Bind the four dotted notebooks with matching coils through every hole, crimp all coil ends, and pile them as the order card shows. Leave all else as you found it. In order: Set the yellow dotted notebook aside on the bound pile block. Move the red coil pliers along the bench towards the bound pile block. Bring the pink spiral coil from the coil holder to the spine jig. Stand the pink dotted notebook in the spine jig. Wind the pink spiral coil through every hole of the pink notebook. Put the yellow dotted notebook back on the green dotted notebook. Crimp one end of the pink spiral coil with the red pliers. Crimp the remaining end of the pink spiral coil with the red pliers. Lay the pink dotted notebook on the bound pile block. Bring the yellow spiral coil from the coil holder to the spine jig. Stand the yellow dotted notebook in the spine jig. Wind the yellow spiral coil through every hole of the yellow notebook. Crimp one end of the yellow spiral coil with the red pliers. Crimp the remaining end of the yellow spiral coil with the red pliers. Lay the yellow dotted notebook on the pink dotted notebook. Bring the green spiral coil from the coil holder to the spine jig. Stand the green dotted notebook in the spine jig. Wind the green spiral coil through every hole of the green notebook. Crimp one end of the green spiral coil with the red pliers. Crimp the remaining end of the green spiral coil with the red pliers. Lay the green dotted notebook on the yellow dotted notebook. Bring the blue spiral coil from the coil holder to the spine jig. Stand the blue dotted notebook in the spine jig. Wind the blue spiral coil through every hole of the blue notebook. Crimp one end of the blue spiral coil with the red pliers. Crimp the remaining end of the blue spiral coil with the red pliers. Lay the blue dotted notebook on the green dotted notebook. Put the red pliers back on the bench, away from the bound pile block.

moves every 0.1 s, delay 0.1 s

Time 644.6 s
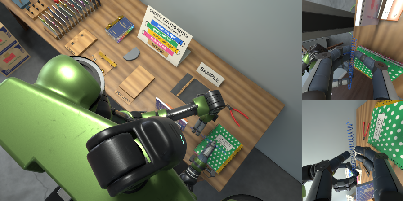C570 R569791302561525575488597478013t500484645i512515646m488515646e551734197 L553791319468581451555558560009t500513645i512487646m488488646e479738310

Rt500495501m500505500
Rm500504500
Rt500498501
hold
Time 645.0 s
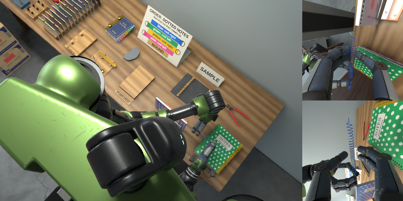C570 R569791302561525575488597478025t500479646i512521647m488521646e551734197 L553791319468581451555558560009t500513645i512487646m488488646e479738310

hold
L498499499508499493500
L497499498517499486500
L496498496525498480500
R498499499500500499500 L495497495527498478500
